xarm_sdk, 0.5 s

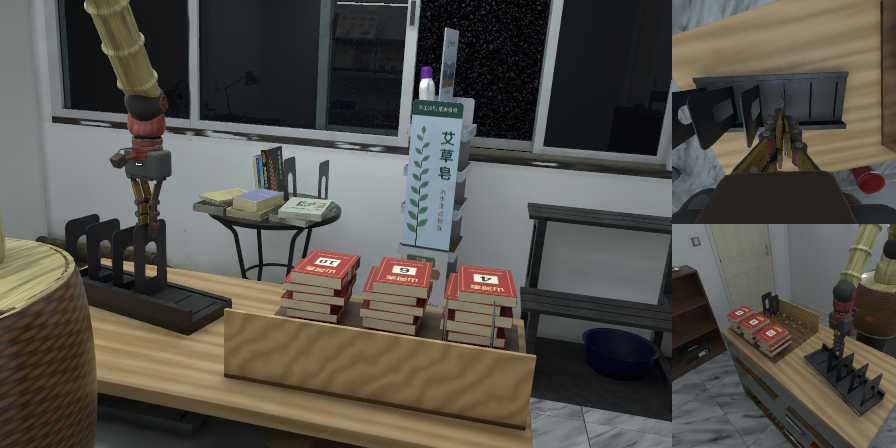R 630 9 181, 1 1 -100, -29 -96 -1, 1. Base. Camera -595 -602 588, 95 15 -27, 17 -98 5
arm.set_servo_cartesian([629.7, 9.3, 181.5, -179.5, -0.4, -16.8])
arm.set_gripper_position(9)
base.move(0.0, 0.0, 0.0)

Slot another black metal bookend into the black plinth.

arm.set_servo_cartesian([629.7, 9.1, 174.2, -179.5, -0.5, -16.8])
arm.set_gripper_position(0)
base.move(0.0, -0.2, 0.0)
